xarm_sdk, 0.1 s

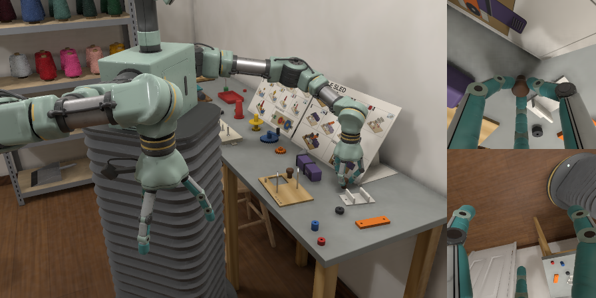R 327 -484 290, 0 0 -100, 0 100 0, 142, tips 0 -82 147, 71 41 147, -71 41 147. L 606 224 35, 0 0 -100, 96 27 0, 21, tips 0 17 146, 17 -10 146, -17 -10 146. Base. Camera 662 -1003 732, -34 83 -44, 93 37 -3
right.set_servo_cartesian([326.9, -484.5, 290.4, 179.8, -0.1, 180.0])
right.set_gripper_position(850)
right.move_thumb(0.0, -81.8, 146.7)
right.move_index(70.7, 40.8, 146.7)
right.move_middle(-70.7, 40.8, 146.7)
left.set_servo_cartesian([606.0, 224.1, 34.7, 180.0, 0.0, 105.9])
left.set_gripper_position(128)
left.move_thumb(0.0, 17.3, 146.0)
left.move_index(17.0, -10.1, 145.7)
left.move_middle(-16.5, -9.7, 146.3)
base.move(0.0, 0.0, 0.0)

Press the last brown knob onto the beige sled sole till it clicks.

right.set_servo_cartesian([327.1, -484.5, 290.3, 179.9, -0.1, 180.0])
left.set_servo_cartesian([606.3, 224.2, 38.9, 180.0, 0.0, 105.9])
left.set_gripper_position(39)
left.move_thumb(0.0, 0.0, 137.1)
left.move_index(-5.0, 2.3, 132.8)
left.move_middle(6.0, 3.6, 132.3)
base.move(0.1, 0.1, 0.0)
